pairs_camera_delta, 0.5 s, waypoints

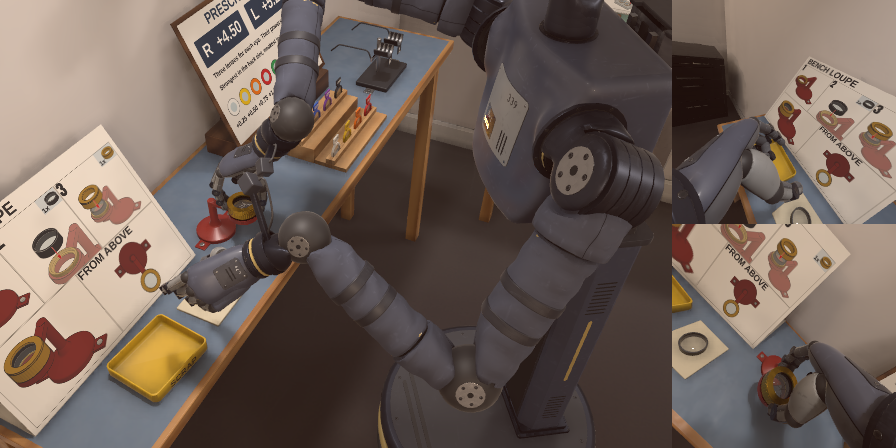R -177 -39 1204, 1 72 69, -98 -15 16, 51, tips 14 12 124, 24 79 126, 7 79 125, -10 43 56, -22 42 51. L -231 78 988, -56 10 82, 69 -50 53, 41, tips 15 -8 124, 16 -85 125, 6 -44 74, -10 -40 66, -22 -39 60. Base. Camera 1702, 0 -73 -69

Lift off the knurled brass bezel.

R: position x=+2 y=-2 z=-3 rotation rx=-0.6 ry=-18.8 rz=-17.7 grip=-15 thumb thumb_x=+2 thumb_y=+24 thumb_z=-4 index index_x=-2 index_y=-12 index_z=-2 middle middle_x=-1 middle_y=-12 middle_z=-3 ring ring_x=+0 ring_y=+0 ring_z=+0 little little_x=+1 little_y=-1 little_z=+1 | L: position x=+1 y=-1 z=+0 rotation rx=+0.0 ry=-0.1 rz=+0.0 grip=-1 thumb thumb_x=+0 thumb_y=+0 thumb_z=+0 index index_x=+0 index_y=+0 index_z=+0 middle middle_x=+0 middle_y=+0 middle_z=-1 ring ring_x=+0 ring_y=+0 ring_z=+0 little little_x=+0 little_y=-1 little_z=+0 | base forward=+0 left=+0 turn_left=+0.0
